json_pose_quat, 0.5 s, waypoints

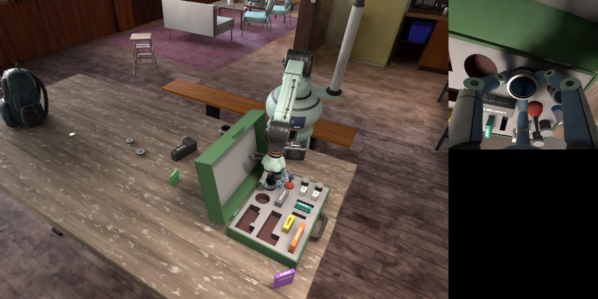R 637 -69 72, 2 -1 -100, -84 55 -2, 45, tips 0 -30 147, 26 15 146, -27 15 147. Base. Camera 1558 -65 921, -78 -17 -60, -23 97 1
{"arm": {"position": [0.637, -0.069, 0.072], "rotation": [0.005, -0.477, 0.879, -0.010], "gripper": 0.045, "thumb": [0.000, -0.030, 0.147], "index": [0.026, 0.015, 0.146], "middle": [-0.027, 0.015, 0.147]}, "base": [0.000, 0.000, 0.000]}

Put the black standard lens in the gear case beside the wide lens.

{"arm": {"position": [0.637, -0.069, 0.070], "rotation": [0.004, -0.477, 0.879, -0.010], "gripper": 0.057, "thumb": [0.000, -0.038, 0.147], "index": [0.031, 0.018, 0.146], "middle": [-0.033, 0.019, 0.147]}}
